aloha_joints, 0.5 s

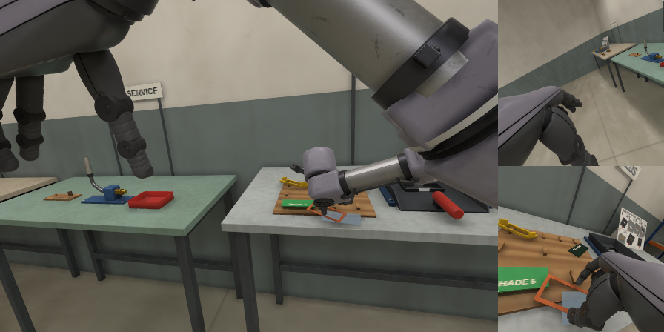R joints 26 -4 43 -51 -80 130, 529 -361 28, 19 -20 -96, -33 -94 13, 25, tips 15 19 124, 23 74 125, 5 44 74, -11 40 67, -27 37 59. L joints 24 -13 111 -25 -87 21, 574 244 332, 23 -8 -97, -87 -46 -17, 96, tips 15 12 123, 26 -105 124, 5 -106 125, -16 -106 122, -40 -102 103. Torso joints 619. Base. Camera 321 342 371, 55 -79 -26, -83 -55 -10
[0.418, -0.232, 1.938, -0.433, -1.517, 0.367, 1.00, 0.015, 0.012, 0.123, 0.026, -0.105, 0.124, 0.005, -0.106, 0.125, -0.016, -0.106, 0.122, -0.040, -0.102, 0.103, 0.449, -0.076, 0.747, -0.888, -1.398, 2.272, 0.26, 0.015, 0.019, 0.124, 0.023, 0.074, 0.125, 0.005, 0.044, 0.074, -0.011, 0.040, 0.067, -0.027, 0.037, 0.059, 0.619, 0.000, 0.000, 0.000]

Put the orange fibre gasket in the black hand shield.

[0.418, -0.231, 1.938, -0.432, -1.519, 0.367, 1.00, 0.015, 0.012, 0.123, 0.026, -0.105, 0.124, 0.005, -0.106, 0.125, -0.016, -0.106, 0.122, -0.040, -0.102, 0.103, 0.486, -0.069, 0.648, -0.892, -1.361, 2.318, 0.26, 0.015, 0.019, 0.125, 0.023, 0.074, 0.125, 0.005, 0.044, 0.074, -0.011, 0.040, 0.067, -0.027, 0.037, 0.059, 0.619, 0.000, 0.000, 0.000]
